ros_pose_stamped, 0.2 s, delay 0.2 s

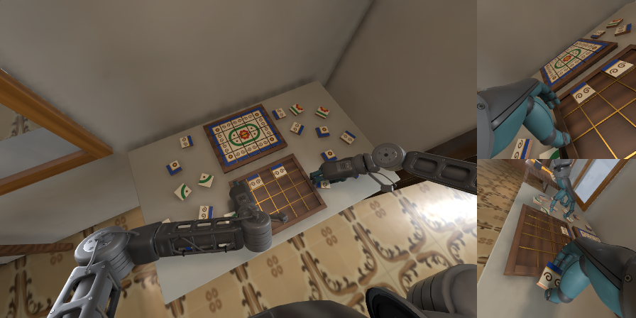R 296 -383 61, 0 3 -100, 37 93 3, 46, tips 15 16 124, 23 77 125, 6 77 125, -10 42 58. L 332 -78 62, 6 -1 -100, -100 -5 -6, 59, tips 15 -10 124, 24 -84 126, 6 -83 125, -10 -40 66. Base. Head -19 67. Camera 215 -19 732, 37 -13 -92, -33 -95 0
right_pose: {position: {x: 0.2964, y: -0.3829, z: 0.0612}, orientation: {x: -0.186, y: -0.982, z: -0.017, w: 0.004}}
right_gripper: {position: 0.0461}
right_thumb: {thumb_x: 0.0153, thumb_y: 0.0156, thumb_z: 0.1244}
right_index: {index_x: 0.0234, index_y: 0.0767, index_z: 0.1253}
right_middle: {middle_x: 0.0063, middle_y: 0.0767, middle_z: 0.1255}
right_ring: {ring_x: -0.0100, ring_y: 0.0422, ring_z: 0.0576}
left_pose: {position: {x: 0.3322, y: -0.0784, z: 0.0619}, orientation: {x: -0.723, y: 0.691, z: -0.025, w: 0.018}}
left_gripper: {position: 0.0586}
left_thumb: {thumb_x: 0.0154, thumb_y: -0.0099, thumb_z: 0.1244}
left_index: {index_x: 0.0240, index_y: -0.0836, index_z: 0.1256}
left_middle: {middle_x: 0.0063, middle_y: -0.0834, middle_z: 0.1253}
left_ring: {ring_x: -0.0102, ring_y: -0.0404, ring_z: 0.0662}
base: {forward: 0.0000, left: 0.0000, turn_left: 0.000}
head: {pan: -0.333, tilt: 1.169}

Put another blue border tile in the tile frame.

right_pose: {position: {x: 0.3227, y: -0.3337, z: 0.0626}, orientation: {x: -0.331, y: -0.943, z: -0.033, w: 0.003}}
right_gripper: {position: 0.0317}
right_thumb: {thumb_x: 0.0159, thumb_y: 0.0237, thumb_z: 0.1234}
right_index: {index_x: 0.0229, index_y: 0.0724, index_z: 0.1248}
right_middle: {middle_x: 0.0062, middle_y: 0.0731, middle_z: 0.1247}
right_ring: {ring_x: -0.0100, ring_y: 0.0414, ring_z: 0.0582}
left_pose: {position: {x: 0.2948, y: -0.0315, z: 0.0564}, orientation: {x: -0.705, y: 0.709, z: -0.008, w: 0.009}}
left_gripper: {position: 0.0589}
left_thumb: {thumb_x: 0.0155, thumb_y: -0.0100, thumb_z: 0.1244}
left_index: {index_x: 0.0240, index_y: -0.0831, index_z: 0.1257}
left_middle: {middle_x: 0.0062, middle_y: -0.0830, middle_z: 0.1254}
left_ring: {ring_x: -0.0102, ring_y: -0.0404, ring_z: 0.0663}
